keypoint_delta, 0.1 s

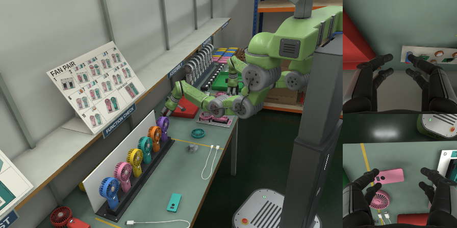R 349 861 1597, 1 100 1, -43 1 -90, 90, tips 19 -53 147, 18 54 146, -18 53 146, -18 -53 147. L -124 845 1399, -46 85 25, -48 0 -88, 31, tips 19 24 146, 18 -23 146, -18 -22 146, -18 22 146. Base. Camera 913, -5 51 86, 99 10 0

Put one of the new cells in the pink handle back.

R499501501503499503499499495t500499500i500500500m500500500r500500500 L450507503510501515489501479t500489496i500521493m500521493r500479493 B500500500
